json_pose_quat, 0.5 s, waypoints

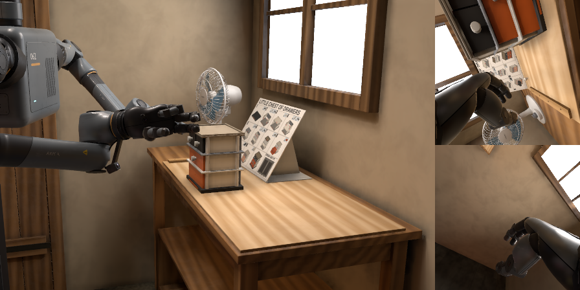R 518 -356 1098, 52 -84 12, 83 53 15, 50, tips 17 14 124, 27 80 125, 6 80 125, -13 40 67. L 425 563 928, 9 92 -37, -99 13 8, 32, tips 17 -23 124, 26 -72 124, 6 -71 125, -13 -41 66. Base. Camera 590 -1274 1262, 1 98 -21, 100 0 1
{"right": {"position": [0.518, -0.356, 1.098], "rotation": [0.679, 0.365, 0.553, -0.315], "gripper": 0.050, "thumb": [0.017, 0.014, 0.124], "index": [0.027, 0.080, 0.125], "middle": [0.006, 0.080, 0.125], "ring": [-0.013, 0.040, 0.067]}, "left": {"position": [0.425, 0.563, 0.928], "rotation": [0.398, -0.528, 0.637, 0.396], "gripper": 0.032, "thumb": [0.017, -0.023, 0.124], "index": [0.026, -0.072, 0.124], "middle": [0.006, -0.071, 0.125], "ring": [-0.013, -0.041, 0.066]}, "base": [0.000, 0.000, 0.000]}

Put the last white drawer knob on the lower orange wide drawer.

{"right": {"position": [0.518, -0.357, 1.098]}, "left": {"position": [0.469, 0.639, 0.962], "rotation": [0.200, -0.717, 0.603, 0.289], "middle": [0.006, -0.072, 0.125], "ring": [-0.013, -0.041, 0.067]}}
